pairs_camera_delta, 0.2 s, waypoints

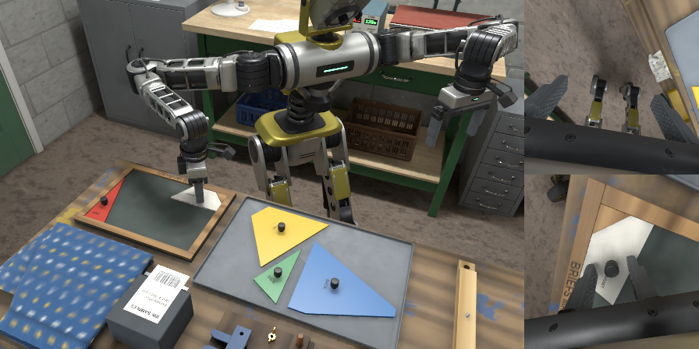R -166 47 1101, -2 77 63, 19 62 -76, 40. L 437 -90 963, -1 77 63, -92 24 -31, 110. Base. Camera 1627, 1 -77 -63

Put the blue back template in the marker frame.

R: position x=+4 y=-10 z=-11 rotation rx=+0.0 ry=+0.0 rz=+0.1 | L: position x=+0 y=+0 z=+0 | base forward=+0 left=+0 turn_left=+0.0
